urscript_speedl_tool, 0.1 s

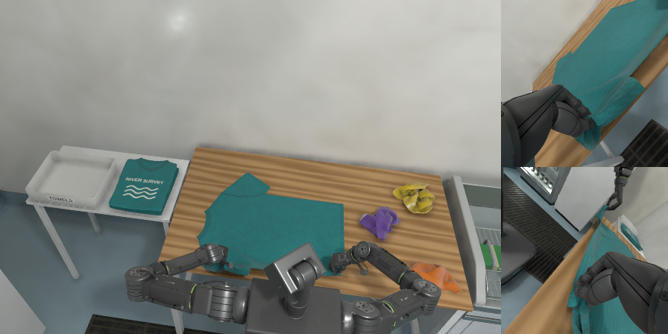R 415 1579 910, 0 100 0, -99 0 14, 0, tips 13 30 104, 19 41 105, 7 41 105, -11 38 102, -24 40 92. L -68 1540 924, -3 100 -7, -30 -7 -95, 0, tips 13 -32 104, 18 -43 106, 3 -41 105, -10 -39 102, -24 -40 92. Base. Camera 1651, 2 72 69, 100 -3 0

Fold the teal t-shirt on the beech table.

speedl(in_tool([-0.037, 0.003, -0.020, 0.00, 0.00, 0.00]), a=5) # right
rq_move(255) # right
set_thumb([0.000, 0.000, 0.000]) # right
set_index([0.000, 0.000, 0.000]) # right
set_middle([0.000, 0.000, 0.000]) # right
set_ring([0.000, 0.000, 0.000]) # right
set_little([0.000, 0.000, 0.000]) # right
speedl(in_tool([-0.012, -0.072, -0.037, -0.08, -0.01, -0.10]), a=5) # left
rq_move(255) # left
set_thumb([0.000, 0.000, 0.000]) # left
set_index([0.000, 0.000, 0.000]) # left
set_middle([0.000, 0.000, 0.000]) # left
set_ring([0.000, 0.000, 0.000]) # left
set_little([0.000, 0.000, 0.000]) # left
set_base([0.000, 0.000, 0.00])
